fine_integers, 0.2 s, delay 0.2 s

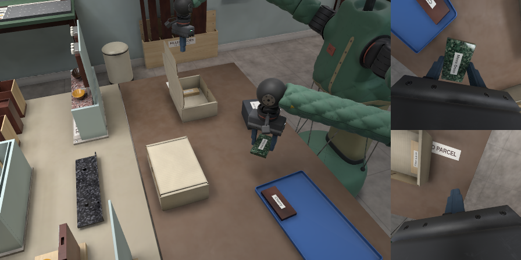R 847 -282 163, 8 8 -99, 51 -86 -3, 0. L 750 444 130, 0 0 -100, 72 -70 0, 54. Base. Camera 1163 1108 845, -19 -73 -65, -96 28 -2
84744,-28171,16272,-29716,-8213,-1572,0,74955,44360,12999,-28893,-12241,18,5430,0,0,0

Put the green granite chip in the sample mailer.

84777,-28201,16202,-29700,-8211,-1578,0,81011,33479,13359,-30808,-6328,-25,3982,1,1,3
